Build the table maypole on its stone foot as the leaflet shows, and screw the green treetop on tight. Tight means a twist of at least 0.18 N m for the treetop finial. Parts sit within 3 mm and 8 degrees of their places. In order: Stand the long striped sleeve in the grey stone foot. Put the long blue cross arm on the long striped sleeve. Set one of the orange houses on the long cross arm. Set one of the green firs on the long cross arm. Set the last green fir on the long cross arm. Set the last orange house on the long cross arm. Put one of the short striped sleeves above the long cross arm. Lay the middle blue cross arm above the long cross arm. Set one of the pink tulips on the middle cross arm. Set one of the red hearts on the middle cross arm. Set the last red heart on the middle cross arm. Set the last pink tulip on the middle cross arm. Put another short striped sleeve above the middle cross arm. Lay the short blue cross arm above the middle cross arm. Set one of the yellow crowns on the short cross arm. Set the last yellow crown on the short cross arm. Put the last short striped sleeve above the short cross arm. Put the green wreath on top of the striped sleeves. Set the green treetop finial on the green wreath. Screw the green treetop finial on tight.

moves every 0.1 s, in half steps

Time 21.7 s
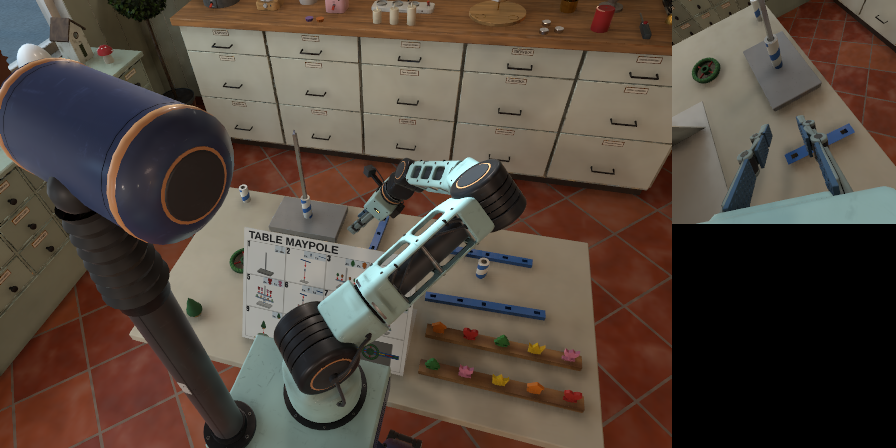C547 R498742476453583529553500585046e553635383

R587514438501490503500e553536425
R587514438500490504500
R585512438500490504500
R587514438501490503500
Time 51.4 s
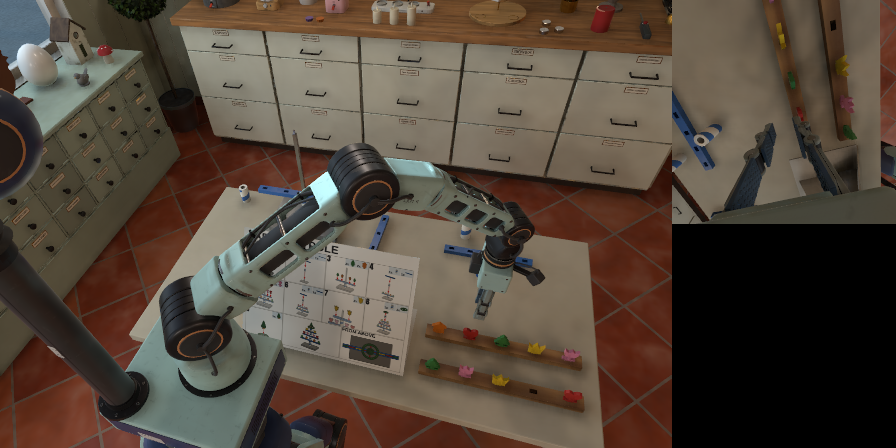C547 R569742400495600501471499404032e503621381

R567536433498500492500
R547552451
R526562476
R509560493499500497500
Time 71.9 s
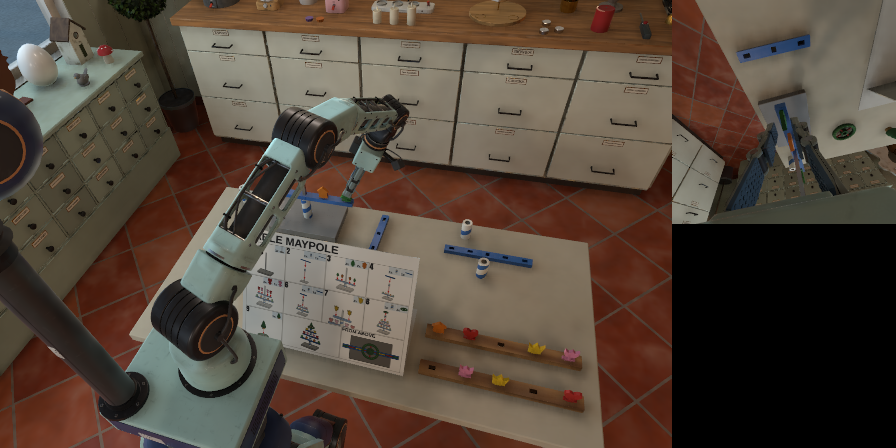C547 R494725494461591511471500404026e478625418

R508484498
hold
hold
hold
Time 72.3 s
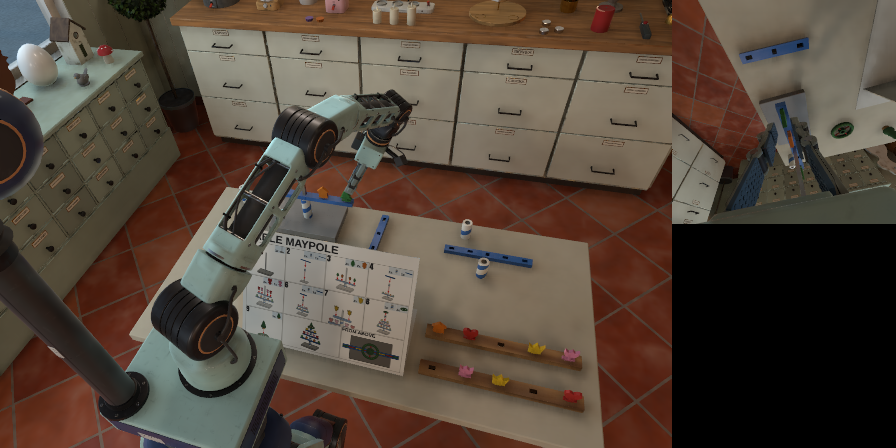C547 R495722494461591511471499404026e478624418

R517504480
R532506456
R549508436
R556512424
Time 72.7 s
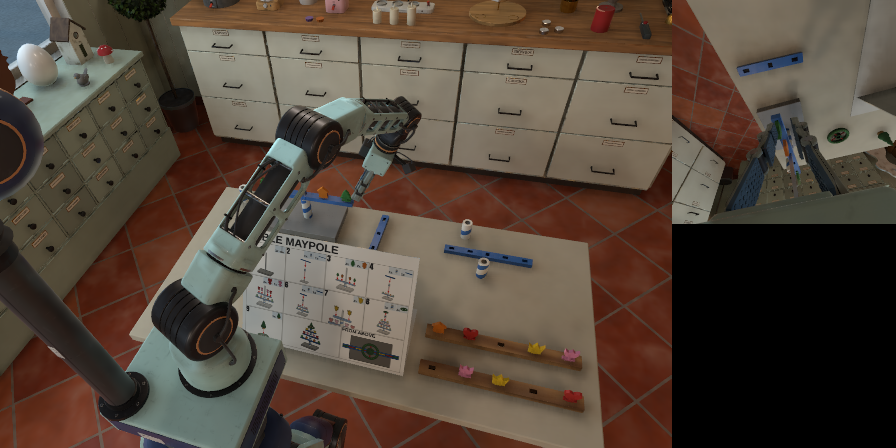C547 R501723486461591512471500404026e481622414

R559516414
R558518413498500499503
R558518413
R555520414499500502504
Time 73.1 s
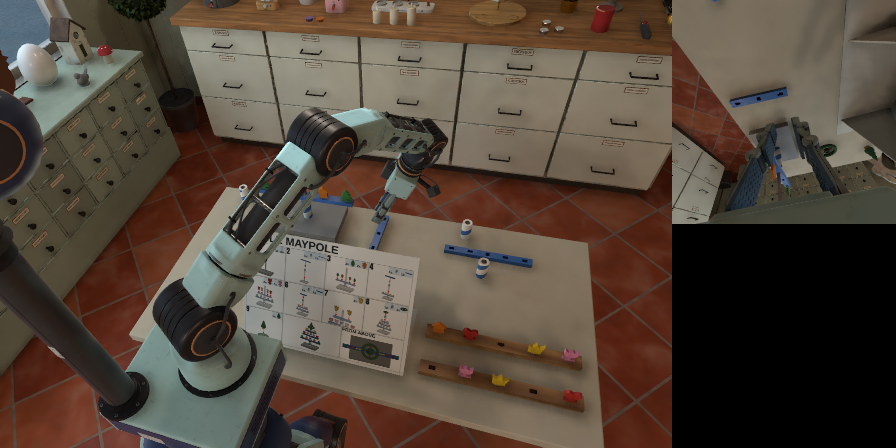C547 R514727467461592511471500404029e487619405

R554520416
R556522412
R553520413e531502458
R554522411498500499503e532506456
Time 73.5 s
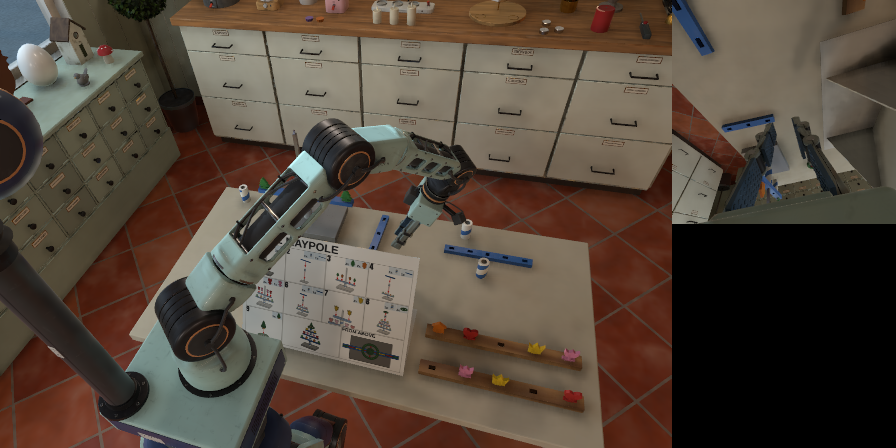C547 R526732448461591512471500404031e494619396

R553522413
R551522412
R550520411
R546522409
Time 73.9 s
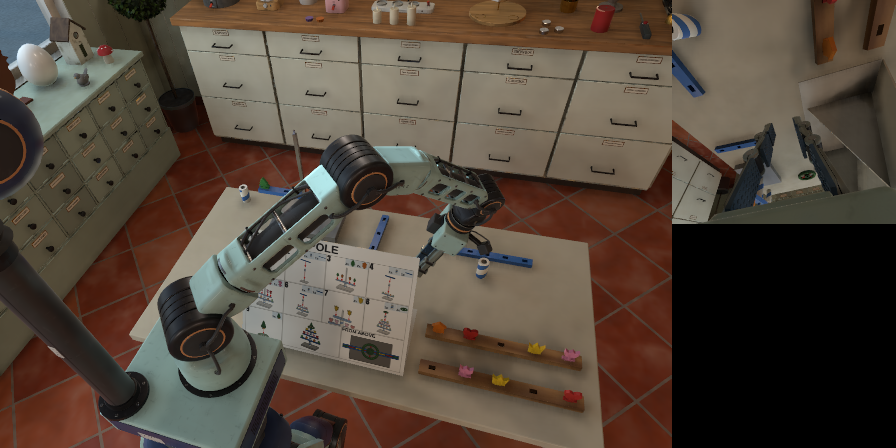C547 R537736429461591512471499404034e500622387

R540524408
R533526404500500500500
R524532403
R515540411
